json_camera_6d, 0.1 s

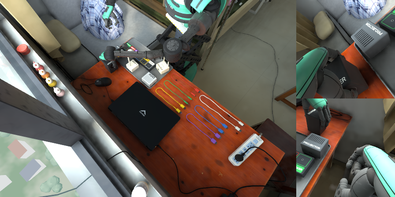R -249 -518 1085, 29 62 73, -70 66 -27, 15, tips 17 26 106, 17 68 108, 6 44 74, -10 40 66, -21 39 60. L -250 -244 1018, 2 42 91, 62 70 -34, 59, tips 15 -9 125, 21 -83 125, 4 -82 125, -12 -81 122, -27 -82 110. Base. Camera 878, -3 -41 -91
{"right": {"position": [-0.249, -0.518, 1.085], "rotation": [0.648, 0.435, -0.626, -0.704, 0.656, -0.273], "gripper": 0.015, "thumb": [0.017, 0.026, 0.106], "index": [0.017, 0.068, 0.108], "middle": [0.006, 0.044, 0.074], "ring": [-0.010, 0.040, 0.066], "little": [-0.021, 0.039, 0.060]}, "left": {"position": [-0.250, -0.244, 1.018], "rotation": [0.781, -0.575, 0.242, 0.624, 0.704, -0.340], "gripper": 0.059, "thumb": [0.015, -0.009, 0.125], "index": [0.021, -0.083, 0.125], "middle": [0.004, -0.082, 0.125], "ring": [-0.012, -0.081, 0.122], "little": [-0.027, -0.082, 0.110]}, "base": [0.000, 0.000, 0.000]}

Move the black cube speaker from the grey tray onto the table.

{"right": {"position": [-0.248, -0.518, 1.085], "rotation": [0.648, 0.434, -0.626, -0.704, 0.656, -0.274], "gripper": 0.014, "thumb": [0.017, 0.026, 0.106], "index": [0.017, 0.068, 0.108], "middle": [0.006, 0.044, 0.074], "ring": [-0.010, 0.040, 0.065], "little": [-0.021, 0.039, 0.060]}, "left": {"position": [-0.249, -0.242, 1.023], "rotation": [0.781, -0.573, 0.246, 0.624, 0.704, -0.339], "gripper": 0.044, "thumb": [0.018, -0.068, 0.102], "index": [0.020, -0.048, 0.116], "middle": [0.004, -0.063, 0.120], "ring": [-0.012, -0.071, 0.121], "little": [-0.027, -0.083, 0.110]}, "base": [0.000, 0.000, 0.000]}
